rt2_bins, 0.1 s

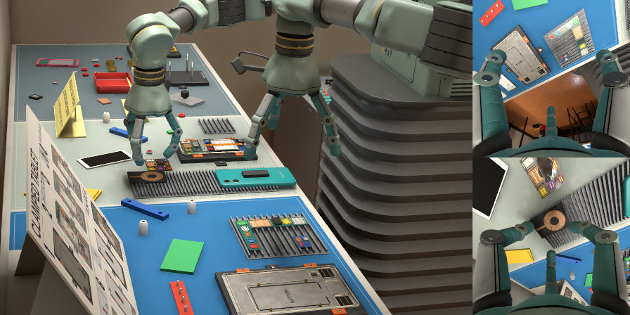R 594 -67 69, 0 0 -100, -51 86 0, 63, tips 0 -40 146, 34 20 147, -34 19 147. L 409 263 221, 0 0 -100, 0 -100 0, 142, tips 0 82 147, 71 -41 147, -71 -41 147. Base. Camera 786 1410 696, -23 -89 -39, -97 22 6

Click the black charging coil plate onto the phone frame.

0 128 128 128 128 128 128 141 128 128 128 128 128 128 128 128 128 128 128 128 128 128 128 0 128 128 128 128 128 128 128 128 128 128 128 128
